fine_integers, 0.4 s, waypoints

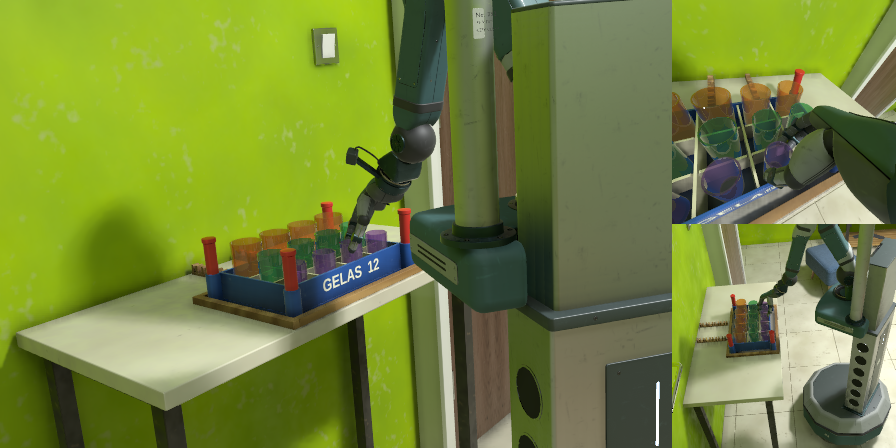R 414 220 79, -4 48 -88, 98 -16 -13, 40, tips 15 19 125, 21 74 125, 4 74 125. Base. Camera -848 504 411, 96 -19 -22, -22 -97 -8
41387,22025,7883,-20887,-17171,-3957,3975,1499,1886,12462,2136,7363,12539,405,7359,12510,0,0,0

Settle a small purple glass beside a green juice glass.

41445,22025,8500,-20887,-17171,-3959,4369,1510,1762,12461,2137,7547,12541,407,7549,12510,1,0,-6
